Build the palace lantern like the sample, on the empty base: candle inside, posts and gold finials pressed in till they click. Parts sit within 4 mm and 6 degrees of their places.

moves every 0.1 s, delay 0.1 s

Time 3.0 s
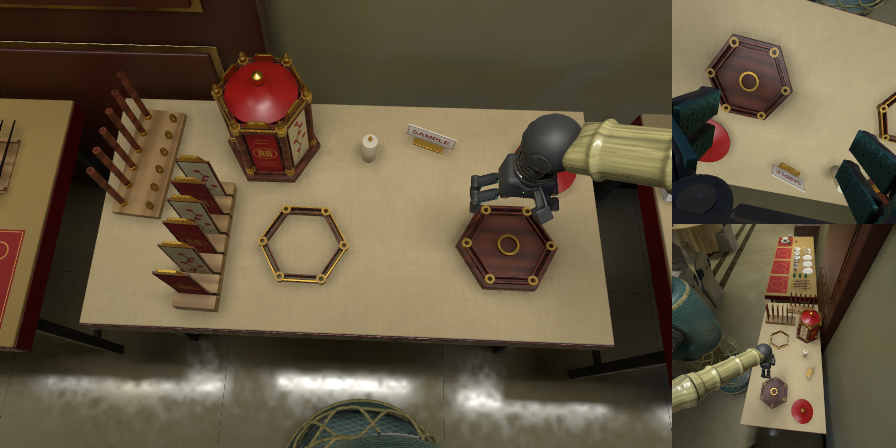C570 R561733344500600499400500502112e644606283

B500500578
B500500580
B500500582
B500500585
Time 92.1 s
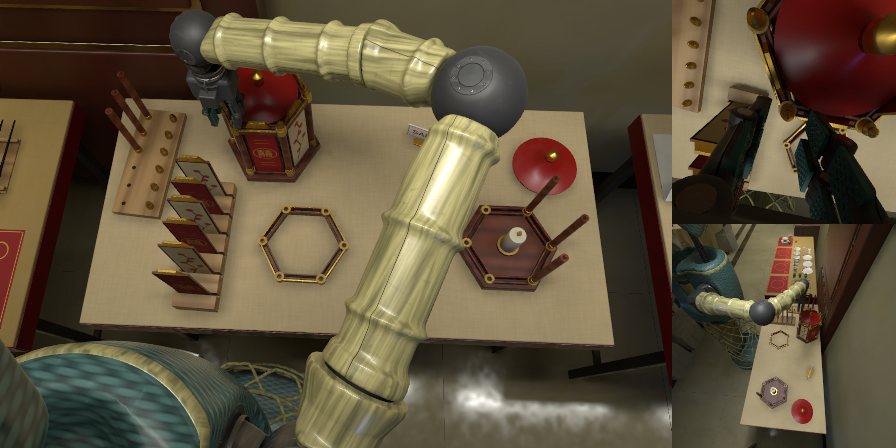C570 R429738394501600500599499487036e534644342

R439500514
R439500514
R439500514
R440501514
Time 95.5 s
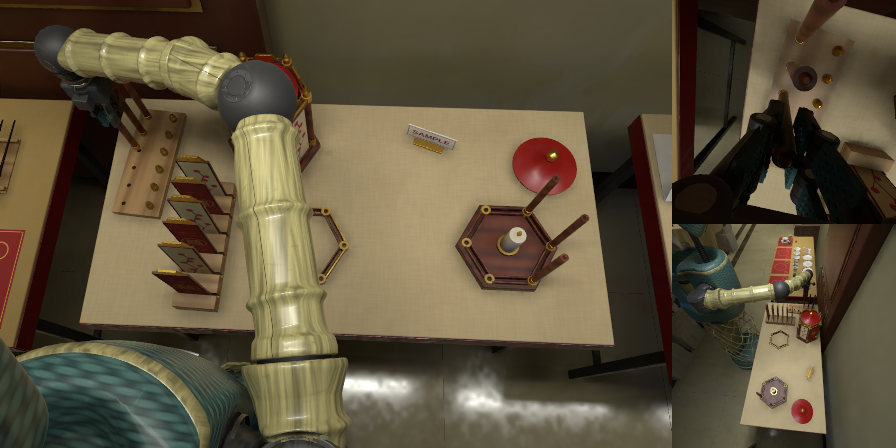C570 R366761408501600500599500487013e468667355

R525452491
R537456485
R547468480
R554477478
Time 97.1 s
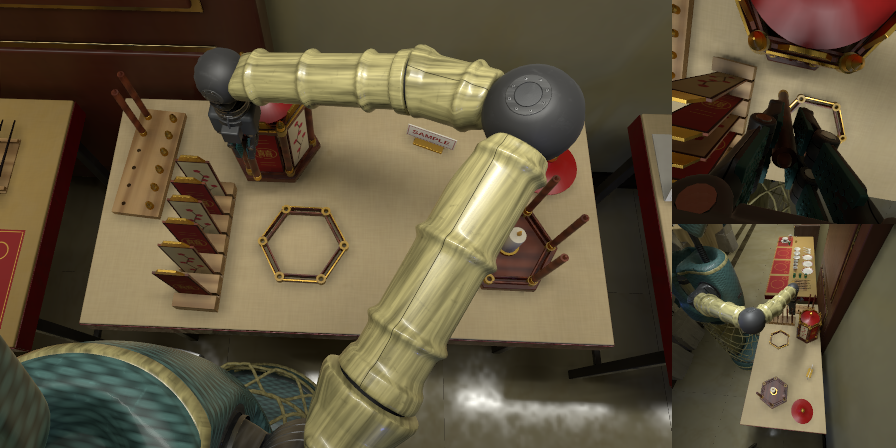C570 R459738371500600501599500487013e559639326

R558500476
R559501476
R559501476
R558501476e546509449
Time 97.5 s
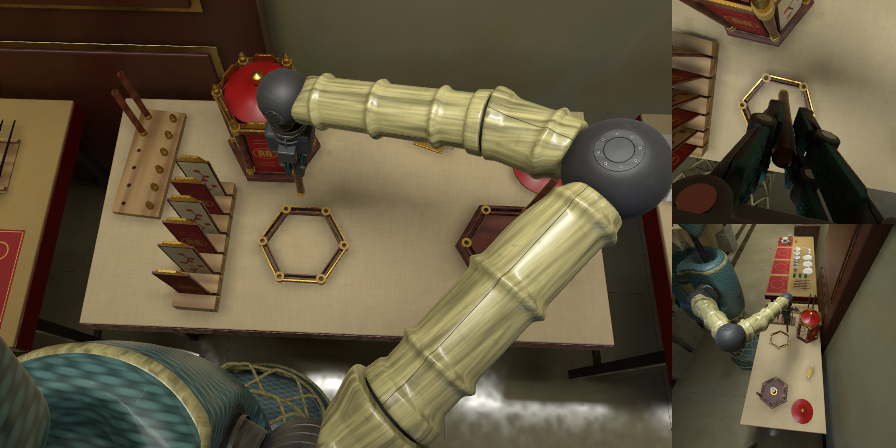C570 R484739361500600501599500487013e580641307

R559500476
R559501475
R559501476
R559500476e534516438
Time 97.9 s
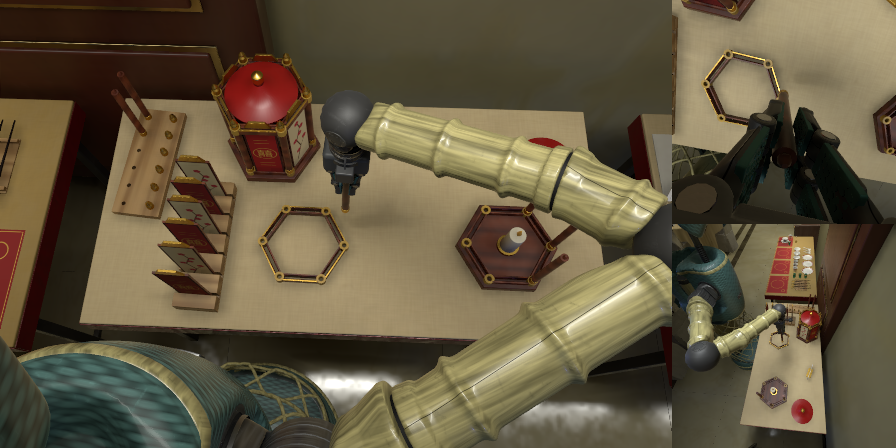C570 R506739352500600501599500487013e598645283

R559500476e531522437
R559500475
R559501476
R558501476
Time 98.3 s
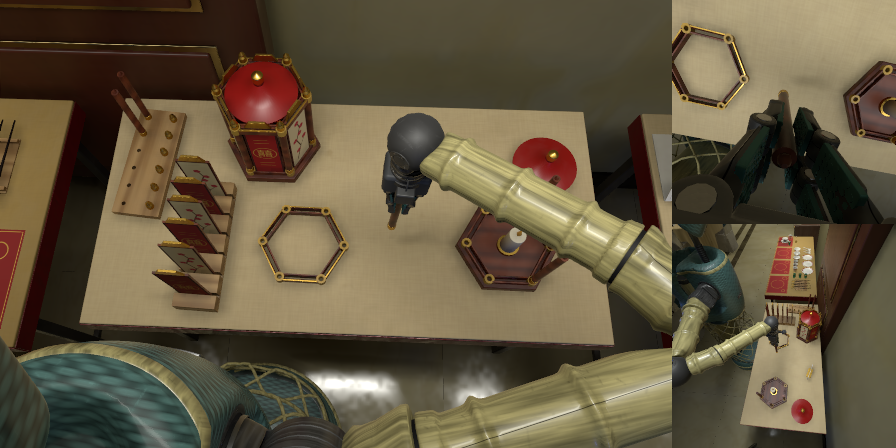C570 R535739340499600501599501487013e610655254

R558501476
R559501476
R559504476
R558507476
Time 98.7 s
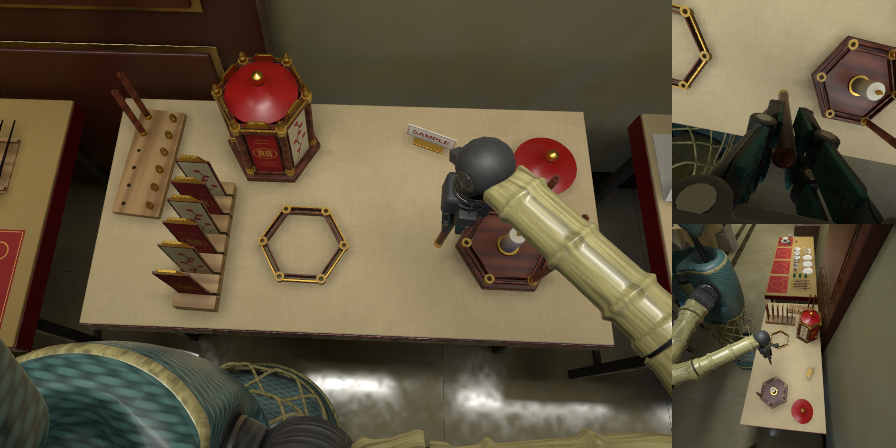C570 R560739330499600501599501487013e615668227

R555515477
R553524478
R543534482
R530541488
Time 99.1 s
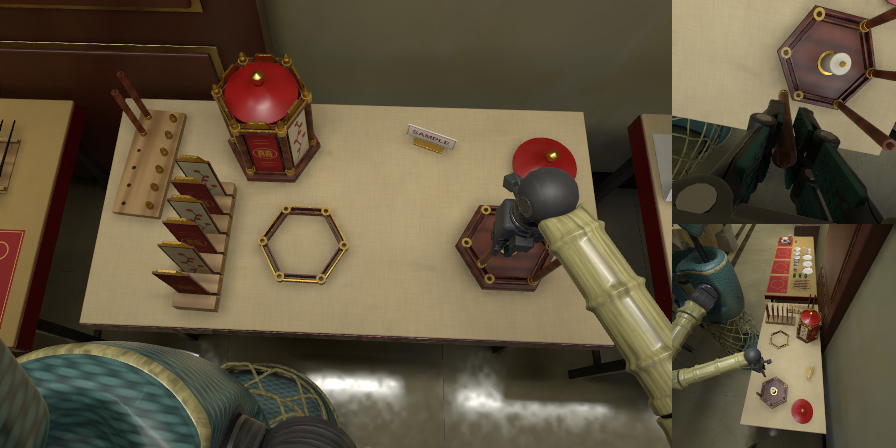C570 R580751322499600500599501487013e614680208

R517537493
R506527498
R500515499
hold
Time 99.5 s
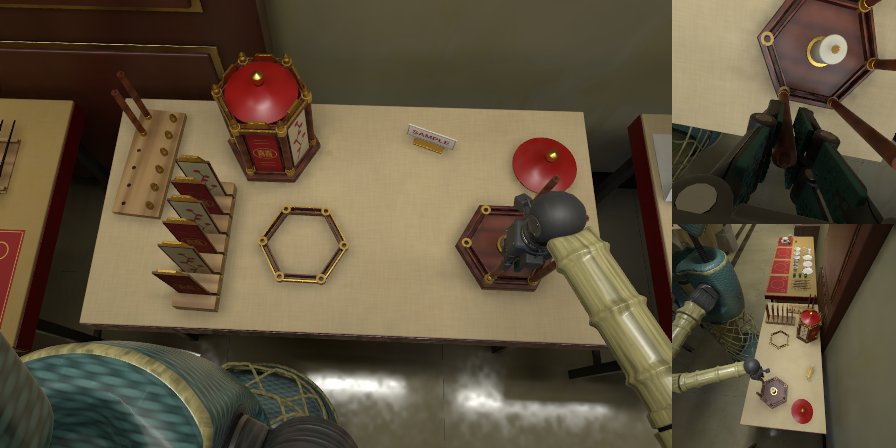C570 R583761321500600500599500487013e614682207

hold
hold
R500500500
hold
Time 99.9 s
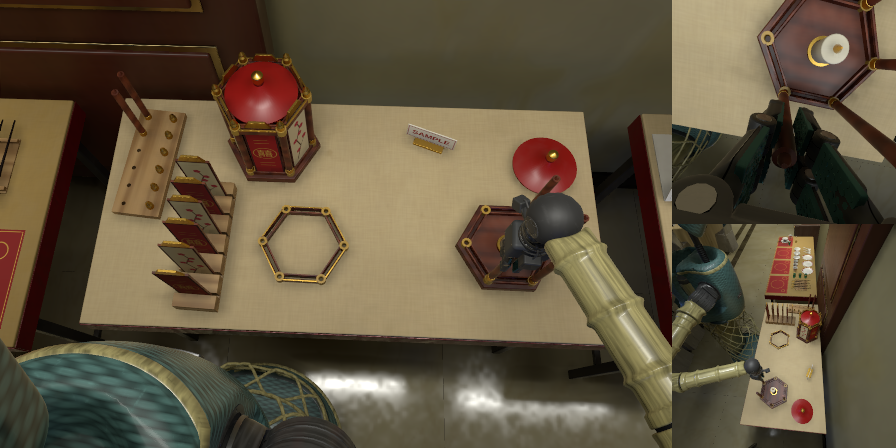C570 R583761321500600500599500487013e614682206

hold
R499500500
R499500501
hold
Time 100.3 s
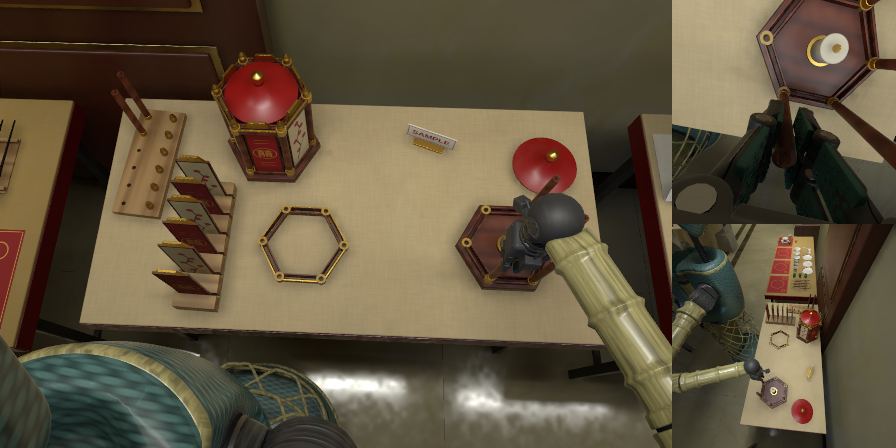C570 R583761321500600500599500487013e614682207

R499499500
hold
R500500500
R500502500
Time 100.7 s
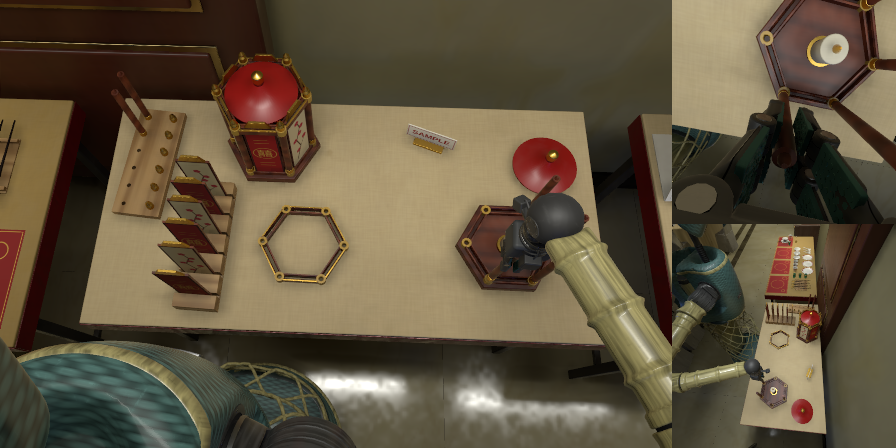C570 R583761321500600500599500487013e614682207

R500504500
R500504500
R499504500
R499504500
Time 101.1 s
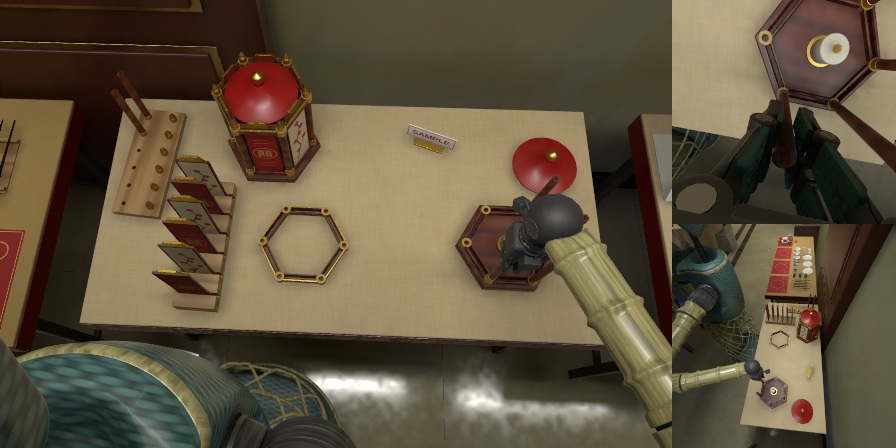C570 R583764321500600500599500487013e614681207

R499505500
R499504500
R499504500
R500506500
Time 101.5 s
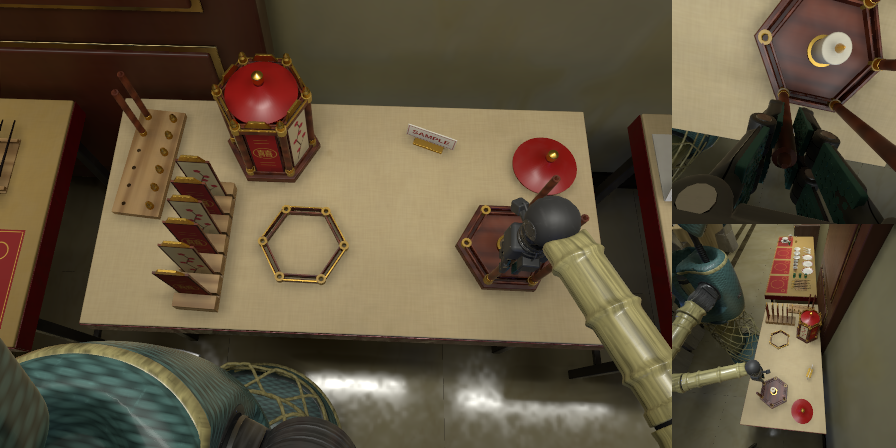C570 R583765321500600500599500487013e614681208

R500508500
R500510499
R500511498
R500500500500500500500
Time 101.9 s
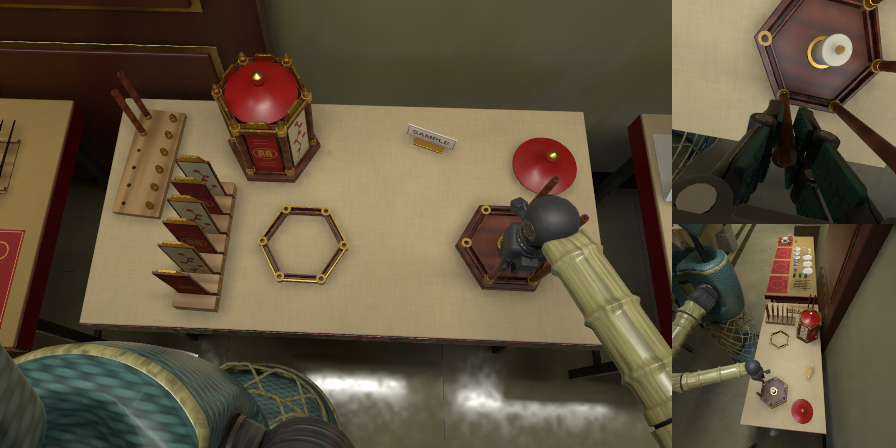C570 R583765321500600501599500487013e614681208

R500500499
hold
R500500499
hold
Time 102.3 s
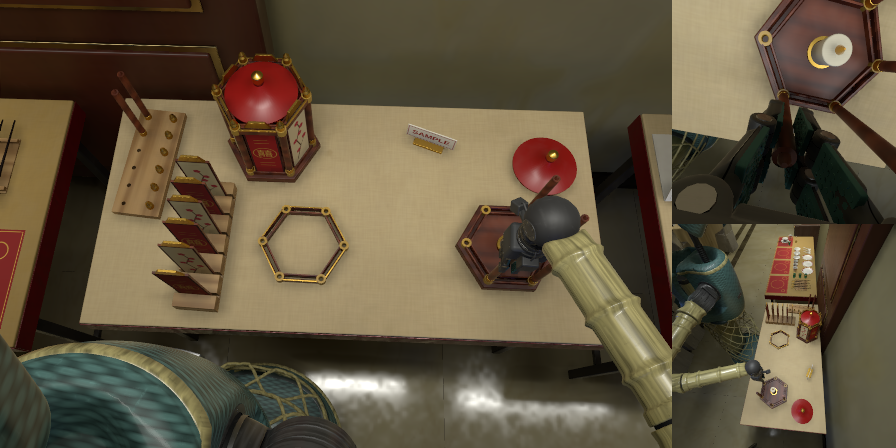C570 R583765321500600501599500487013e614681208

hold
R500500498
R500499498
hold
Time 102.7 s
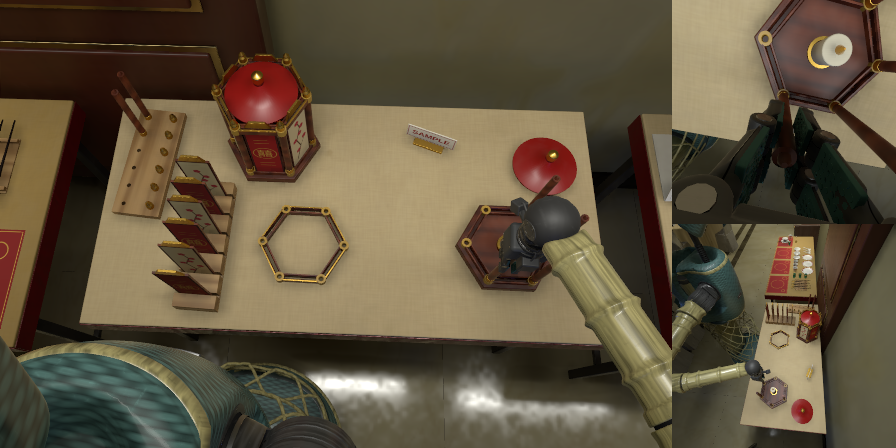C570 R583765321500600501599500487013e614681207

hold
R499499500
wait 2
R500499499
R500499499500500500523
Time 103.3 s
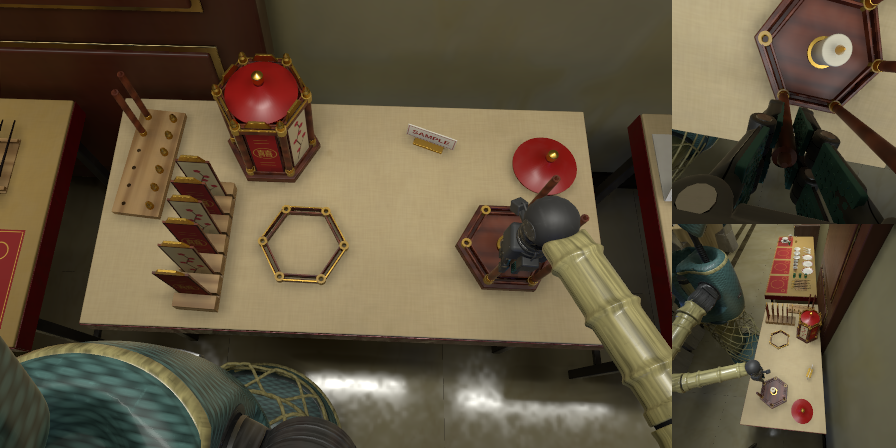C570 R583765321500600501599500487013e614681208

hold
hold
hold
R499495500
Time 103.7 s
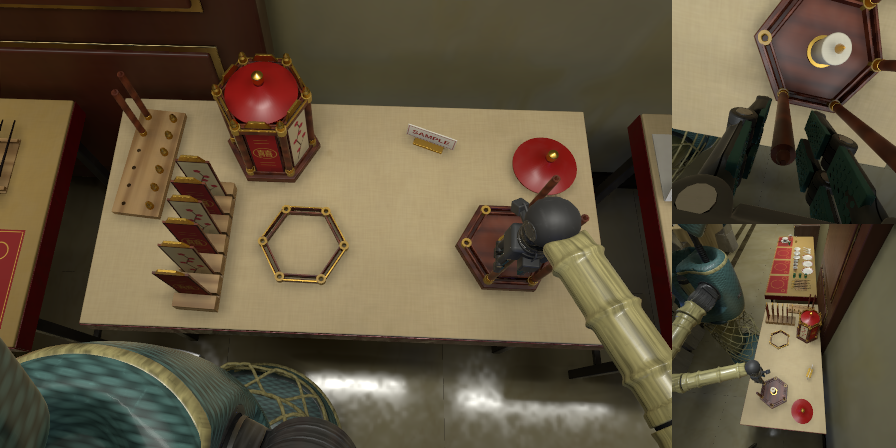C570 R583765321500600501599500487036e614681207

R499485499
R499475499
R498468500499501500500
R491466503
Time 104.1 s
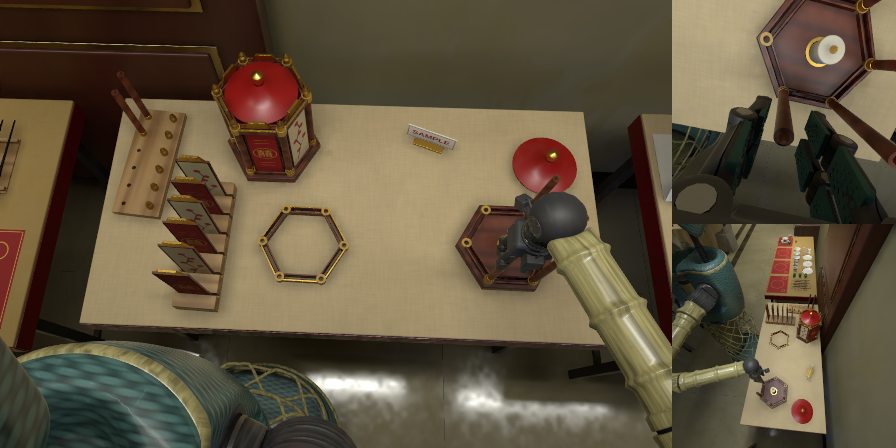C570 R583755321500600500599500487036e614682205

R475467509
R459472515
R448480520
R441488521
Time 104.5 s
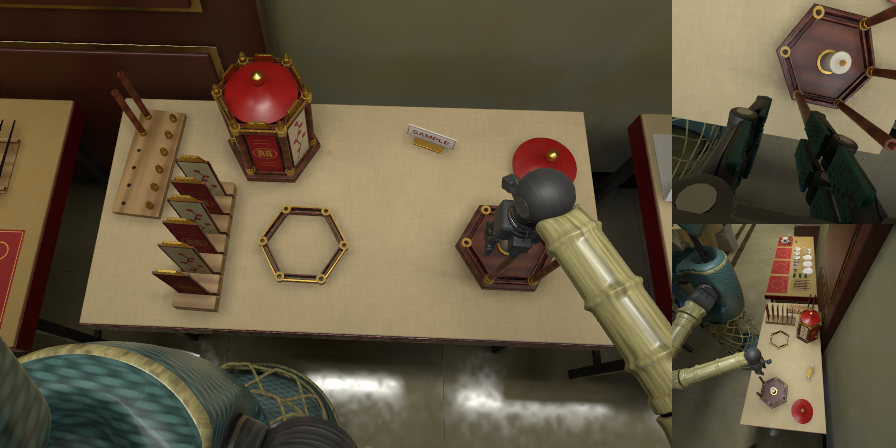C570 R568744326500600500599500487036e615674217

R439494521
R439497521
R441499521e493470559
R440500522e488473564
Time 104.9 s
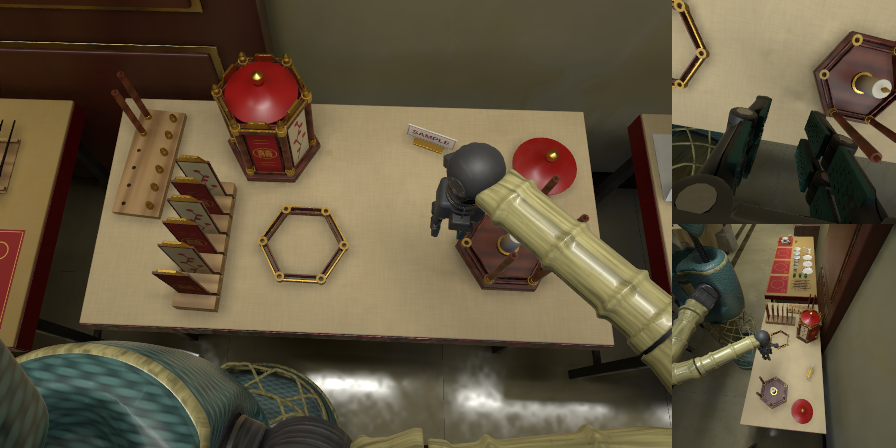C570 R539742336501600500599499486036e613659242

R439500522
R439500522
R439500522
R440500522e472482563
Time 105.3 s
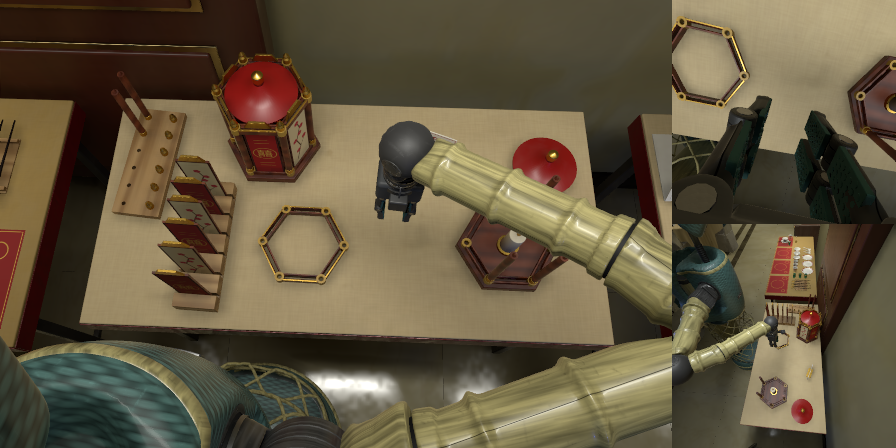C570 R517742344501600499599499487036e604647271

R441500522e469487561
R441501522
R441500523
R440500523
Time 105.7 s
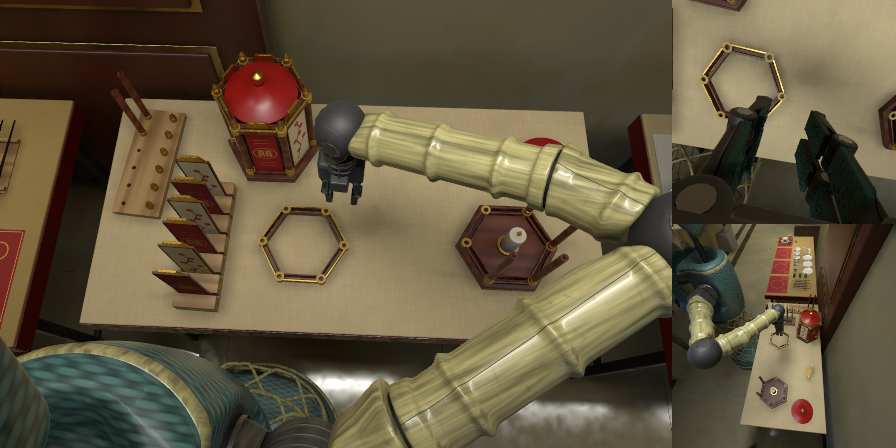C570 R489742355501600499599499487036e588641298

R440500523e457495552
R440500524e456499549
R441501525
R441500525
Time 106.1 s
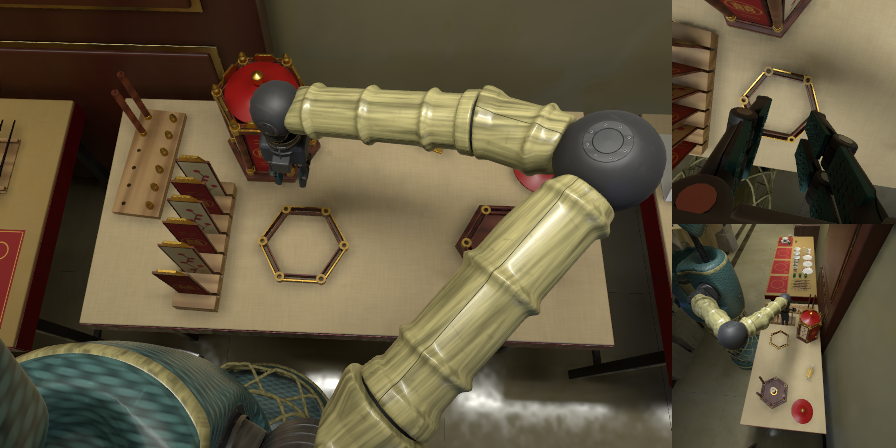C570 R466742363501600499599499487036e568639320

R441500525501500501500
R442500526
R443500527e451506533
R443500528
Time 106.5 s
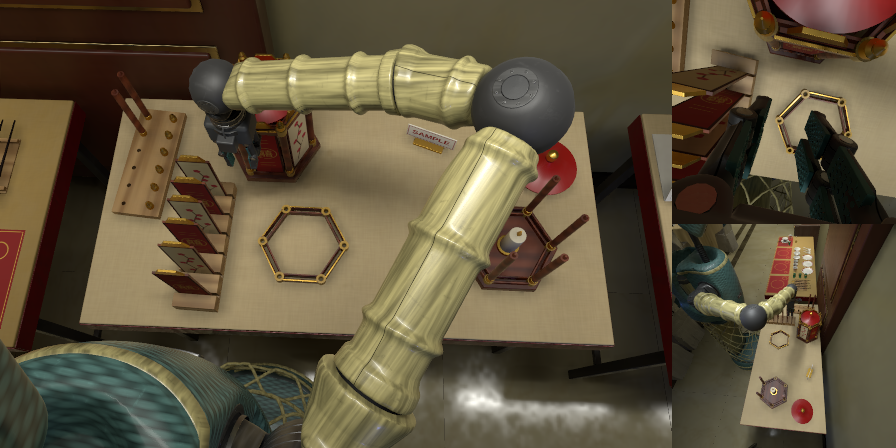C570 R438742376501600499599499487036e545639335

R443501528
R444500529
R445500530
R446500532
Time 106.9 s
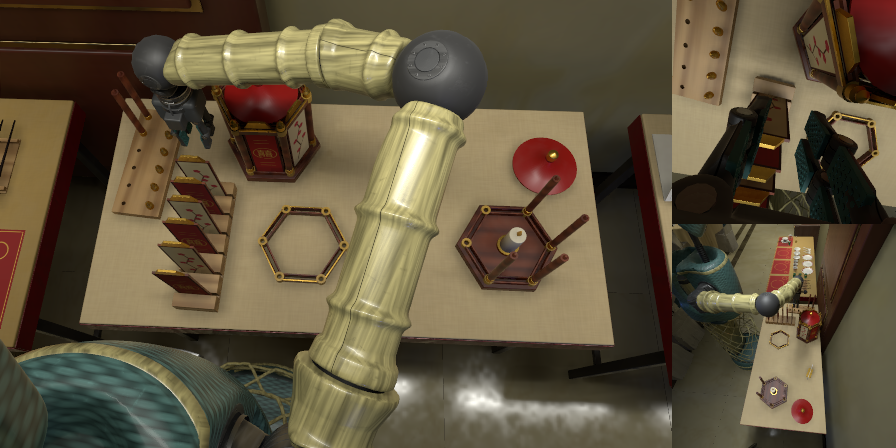C570 R414742388501600499599499487036e522642346

R446500534
R448500535
R449500537e448519512
R450501539
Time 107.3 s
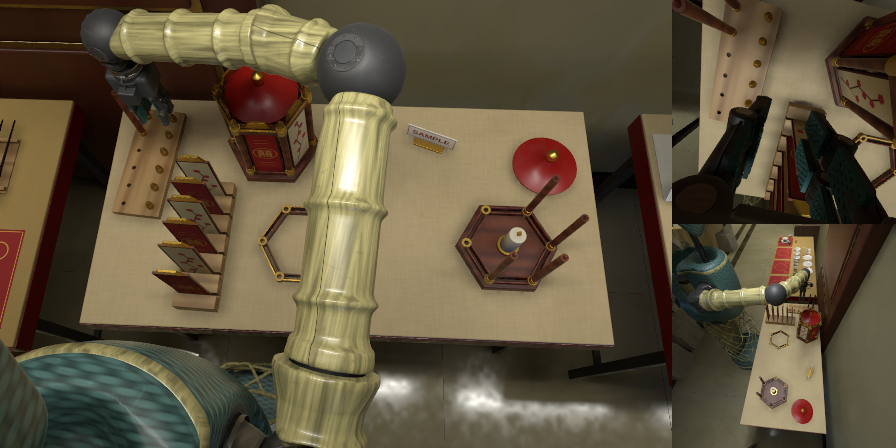C570 R392742403501600499599499487036e498649353

R452505540
R453508540
R455516537
R462523531
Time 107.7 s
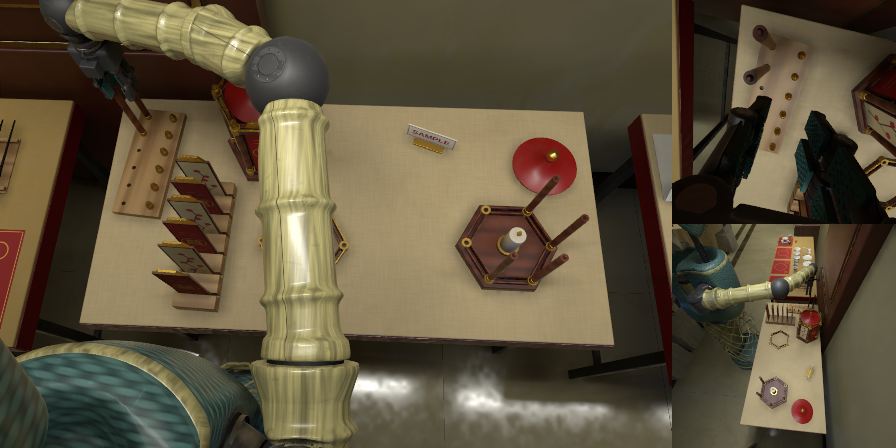C570 R374746417501600499599499487036e472660355

R478531519
R492534509
R501535504
R502532502
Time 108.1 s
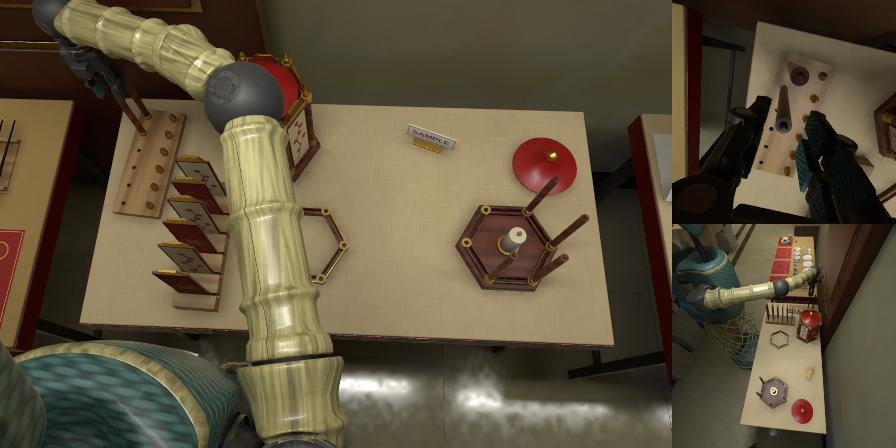C570 R368760422501600499599499487036e462672354

R500527501
R500520500
R501509500
hold
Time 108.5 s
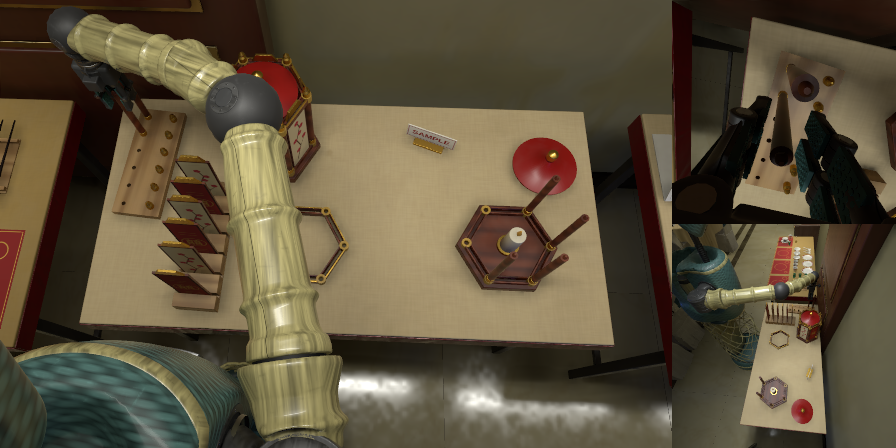C570 R368769422500600500599500487036e461677354

hold
hold
hold
hold
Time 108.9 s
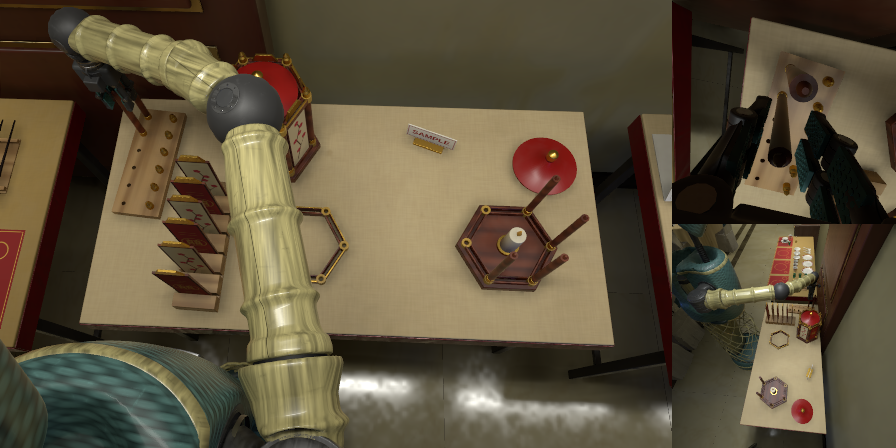C570 R368769422500600500599500487036e461676354

R499499499
hold
hold
R500500500
hold
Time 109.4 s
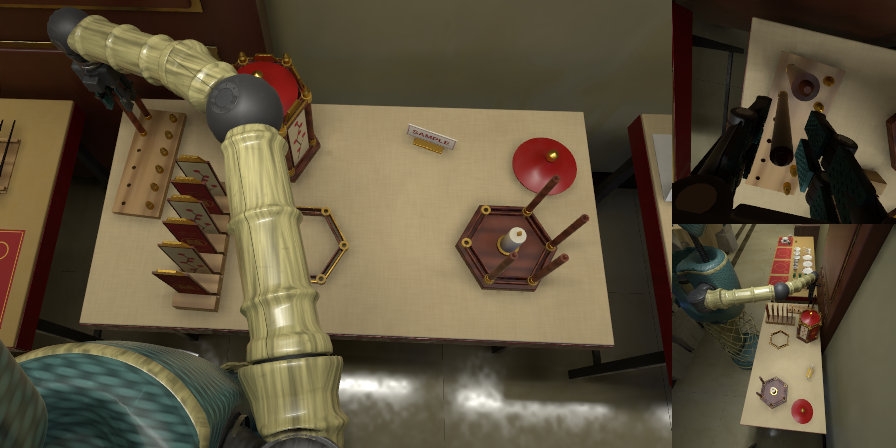C570 R368768422500600500599500487036e461676354

R500500500500500500464
hold
hold
hold
R500499500
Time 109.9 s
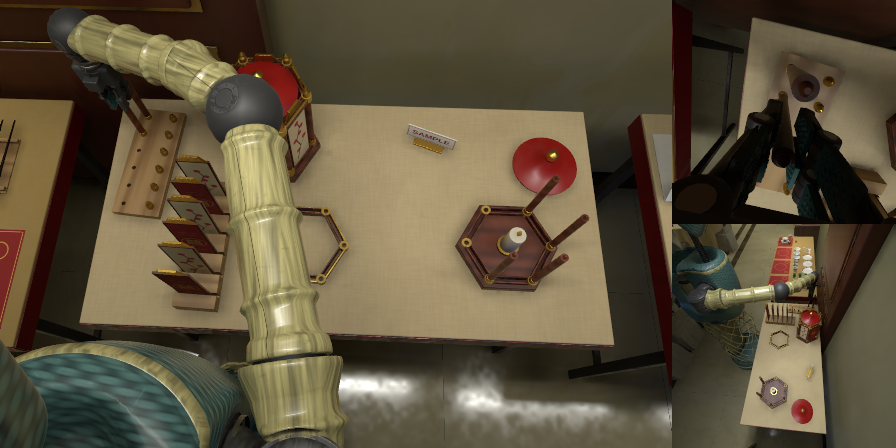C570 R367768422500600500599500487015e461676354

R500490500
R501478499
R505464497
R511453493
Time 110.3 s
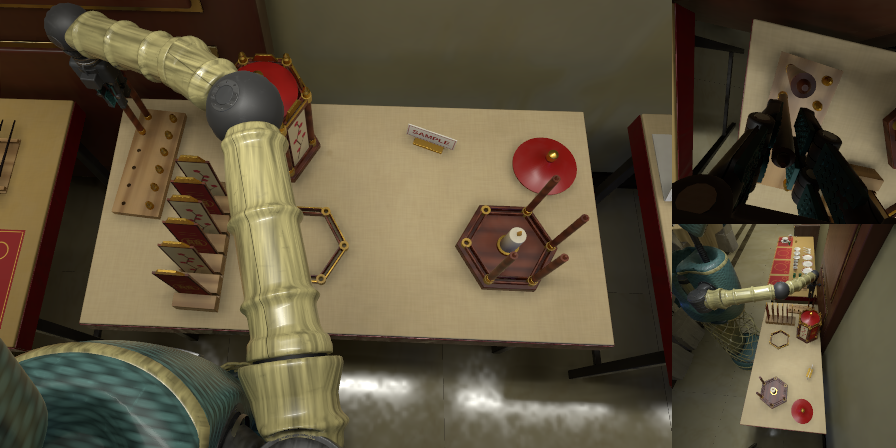C570 R368762422500600500599500487015e463671355

R522451486
R532455479
R542466474
R548477470
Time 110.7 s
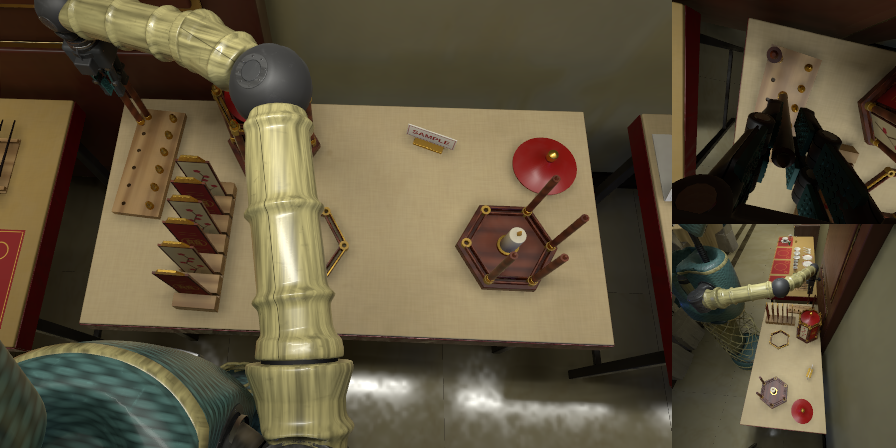C570 R381741413500600501599500487015e482654355

R551486468
R552493467
R553497466
R553500466
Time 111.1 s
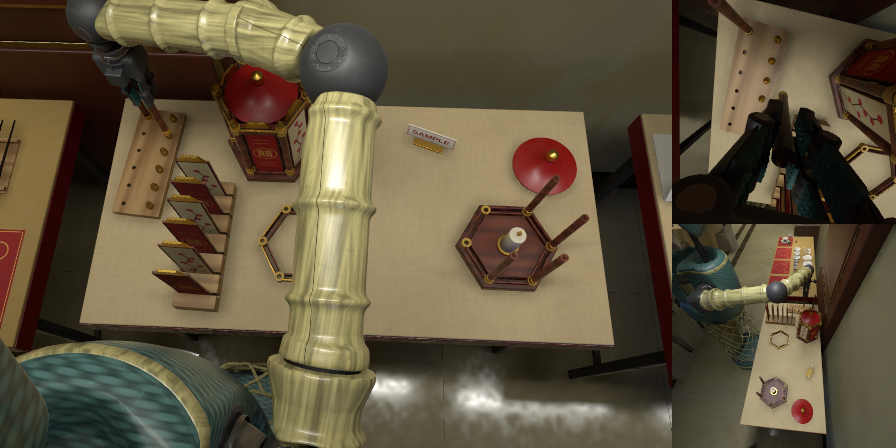C570 R403737400500600501599500487015e507645351

R555500467
R555501468
R555501469
R555501471
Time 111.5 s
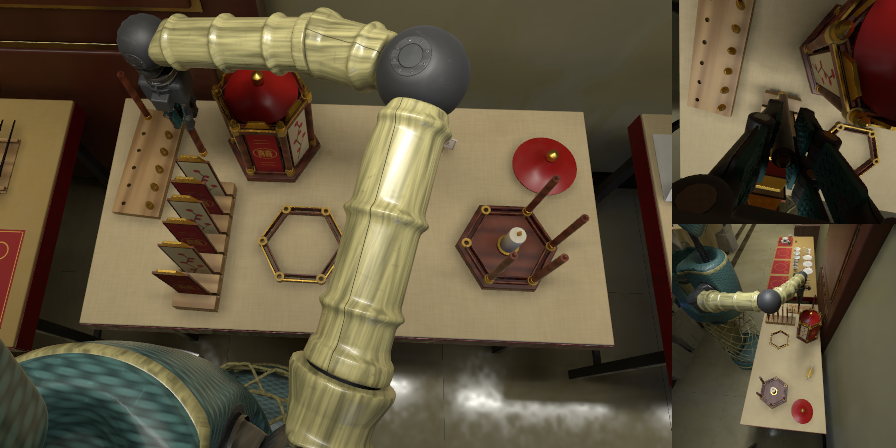C570 R426737386500600501599500487015e531640342

R557501473
R559500474e555499470
R559500475
R560501478
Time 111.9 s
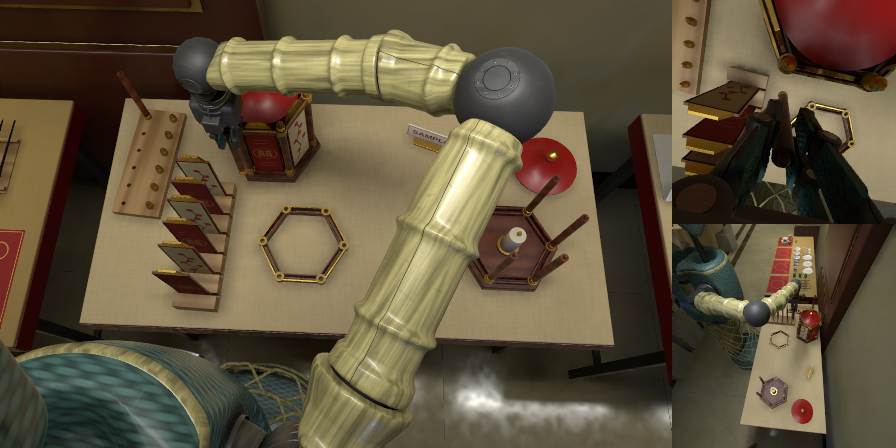C570 R448737376500600501599500487015e555638329

R559501480
R560501482
R561501484e549507456
R562500486e547510454
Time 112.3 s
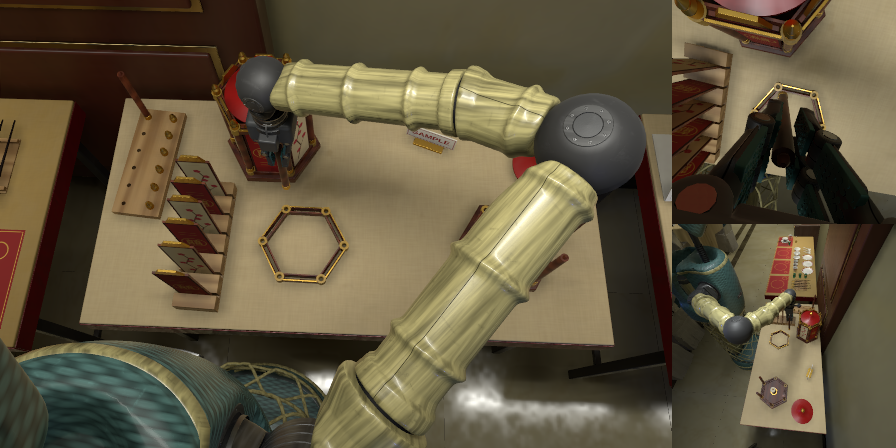C570 R473737368500600501599500487015e576639312

R562500488
R562500490
R562501492
R563500494e532513452
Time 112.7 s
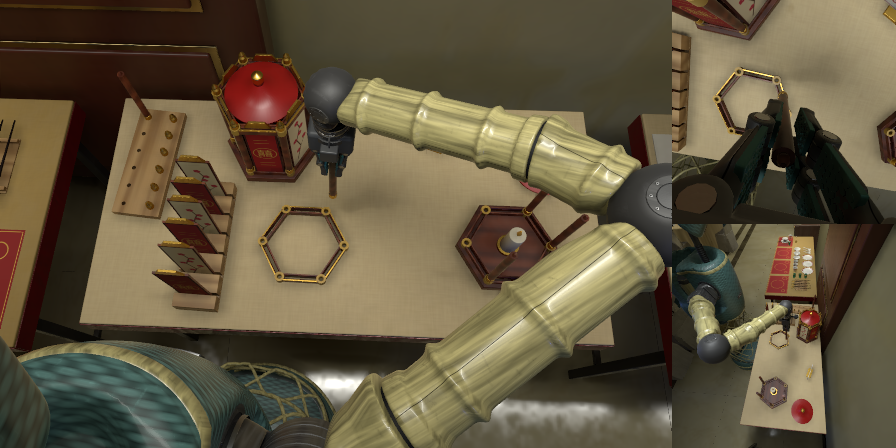C570 R500737363499600500599501487015e593643291

R564501496e529515453
R563501498e525516456
R563500500
R563500501
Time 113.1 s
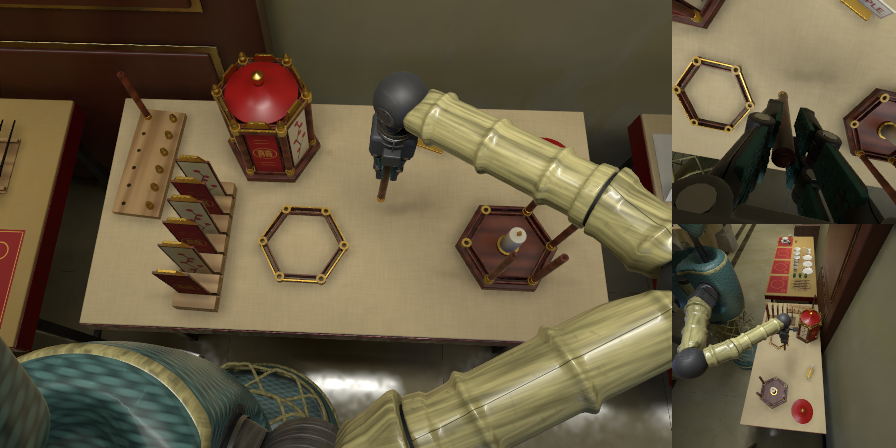C570 R530738362499600500599501487015e604650272

R562500502
R563501502
R563504502
R562508502
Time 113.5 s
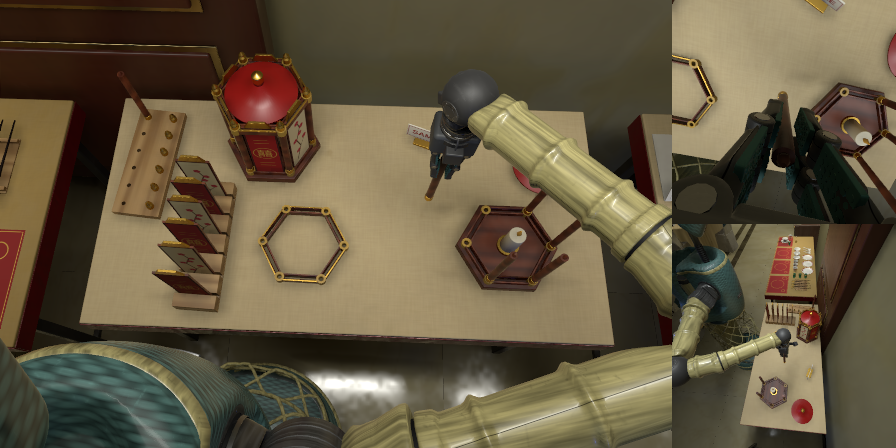C570 R554738362499600500599501487015e610654257

R559515502e507515480
R557523502e505516487
R545533502e503515495
R531540502
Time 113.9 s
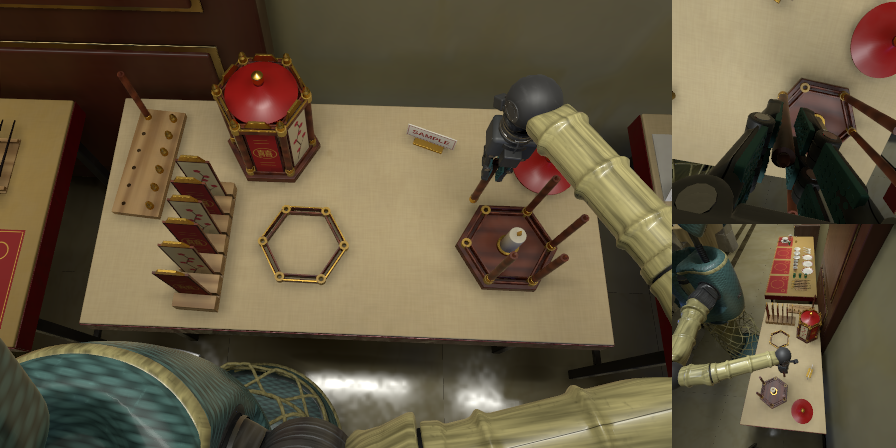C570 R579746363499600500599501487015e612661251

R516536501
R506527501
R500515500
hold
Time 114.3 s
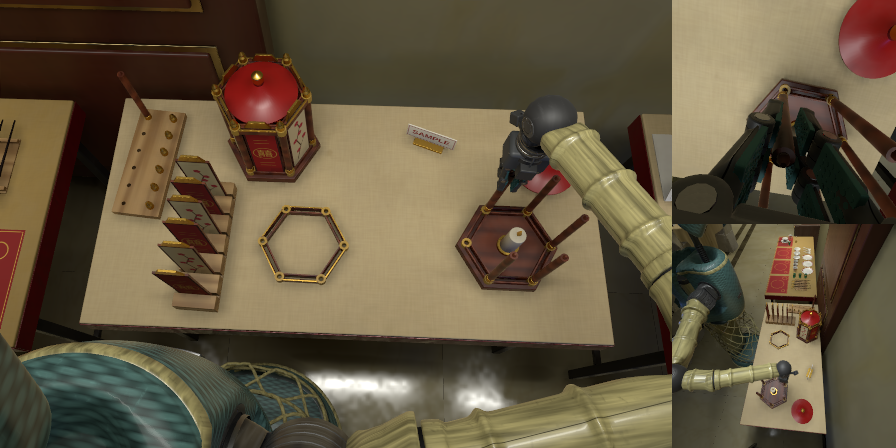C570 R585760364500600500599500487015e612663253

hold
hold
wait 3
R498499500
hold
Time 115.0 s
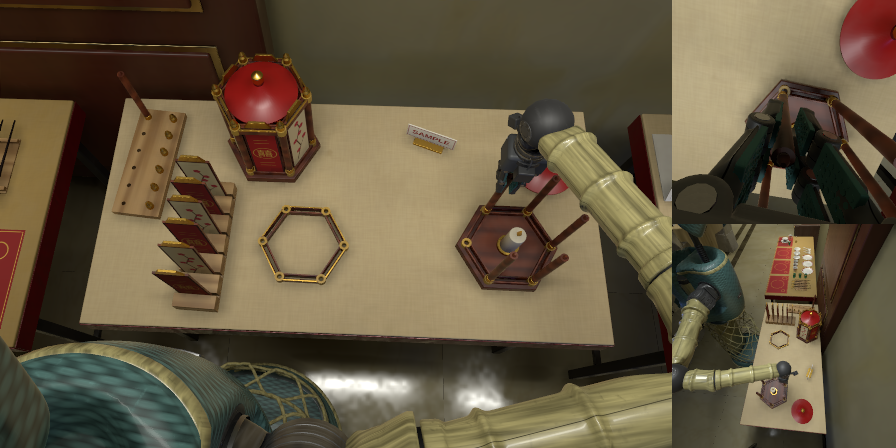C570 R585760364500600500599500487015e612663253

hold
hold
R499500501
R500502502
R501503502
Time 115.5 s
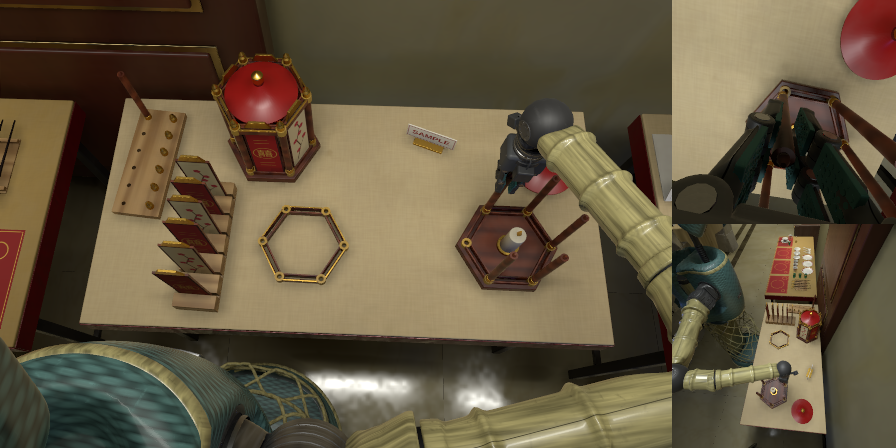C570 R585761364500600500599500487015e612663254

R501504501
R500504500
R499506499
R499508500
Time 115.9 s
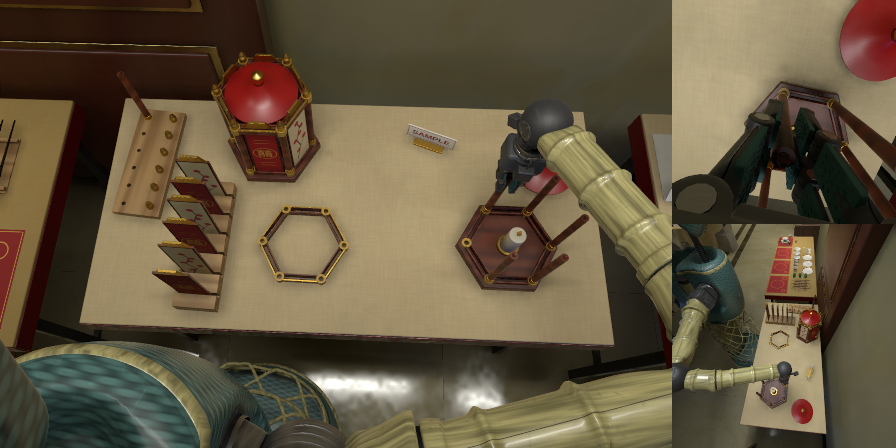C570 R585761364500600500599500487015e612663254

R500511500
R500513499
R501501501
R501500500
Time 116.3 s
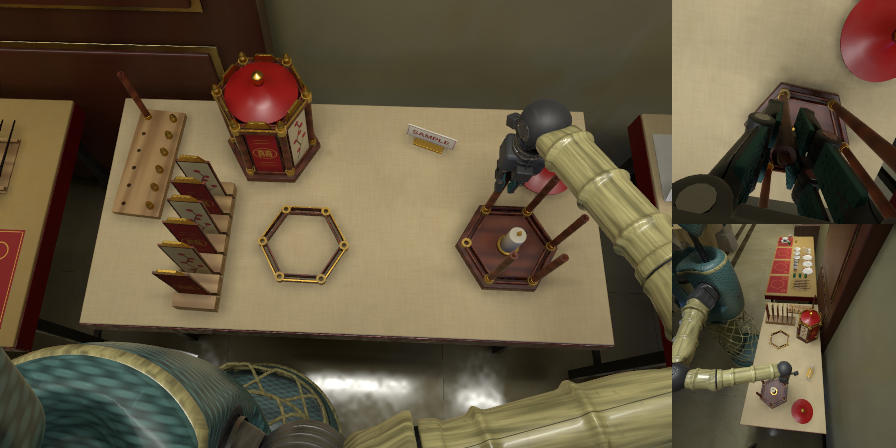C570 R585762365500600500599500486013e612664255

hold
hold
R498497500
hold
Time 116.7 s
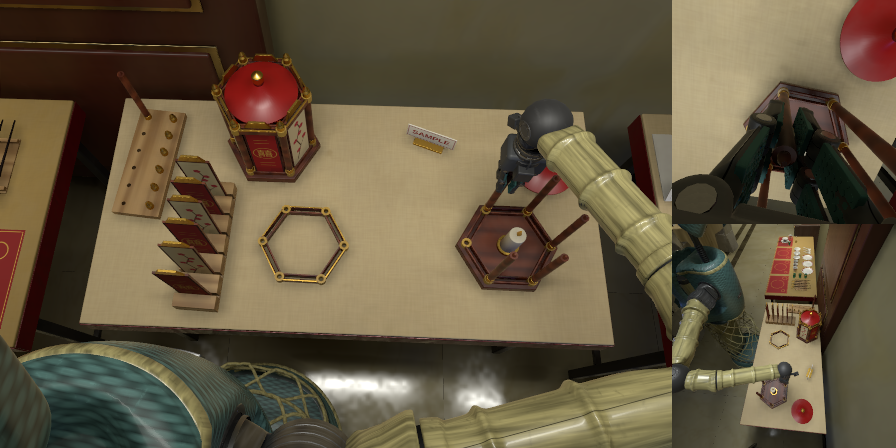C570 R585762365500600500599500487013e612663255

R499499500
R499499499
R499498498
R499498499
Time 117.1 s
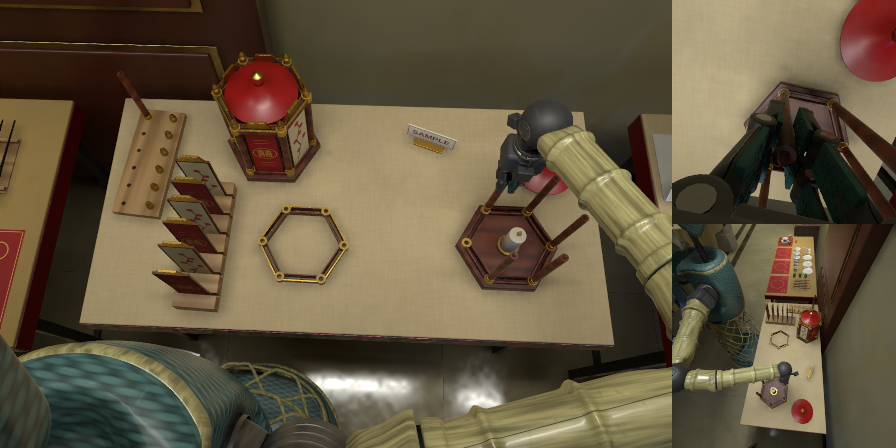C570 R585762364500600500599500487013e612663254

hold
hold
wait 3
R499499499
hold
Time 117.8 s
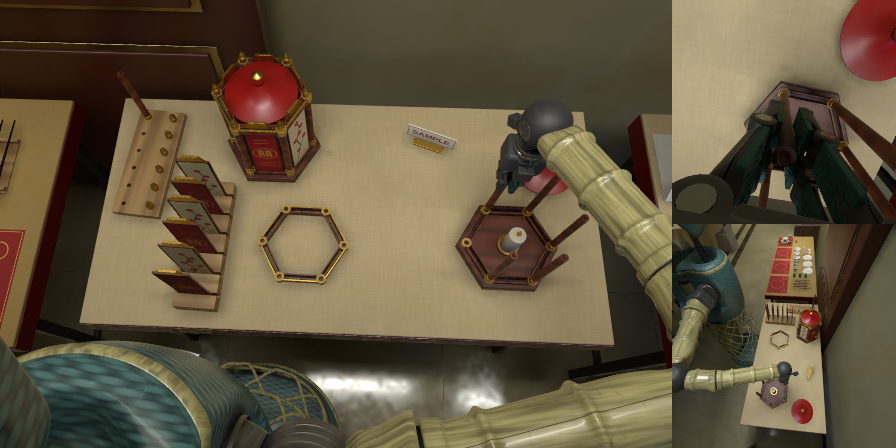C570 R585762364500600500599500487013e612663254

hold
R500496500
R499494500
R499495500
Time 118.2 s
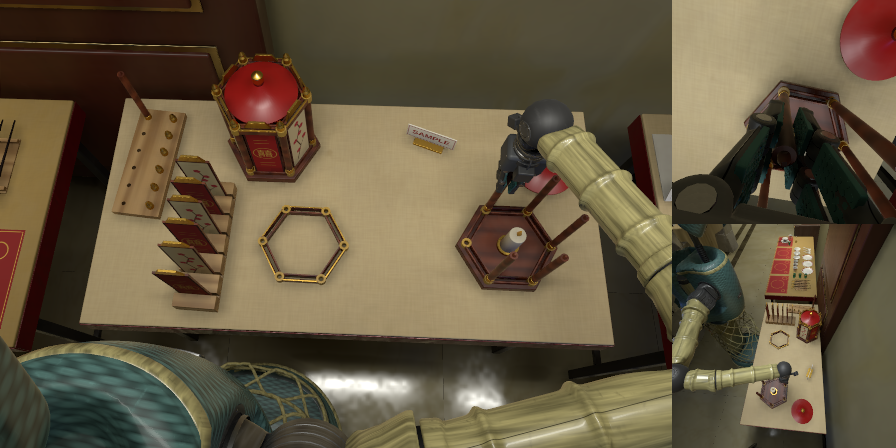C570 R585761364500600500599500487013e612663254

hold
hold
hold
R499500500
R499502499
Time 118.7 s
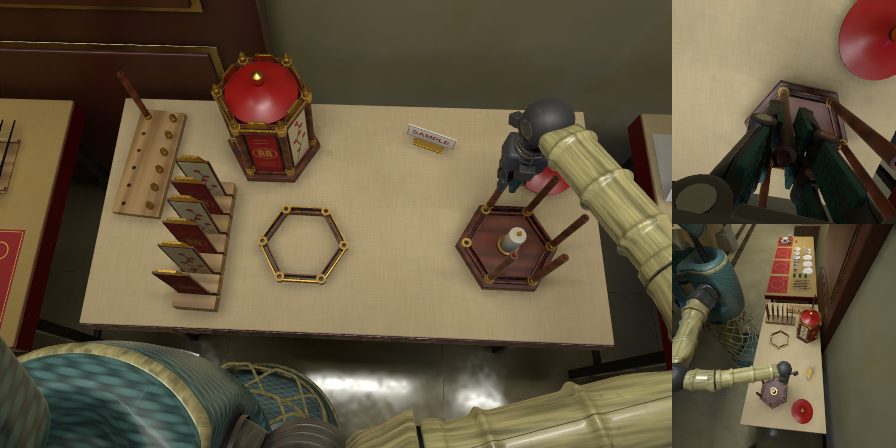C570 R585760364500600500599500487013e612663254

R499504499
R499505499
R499505500
R499505500
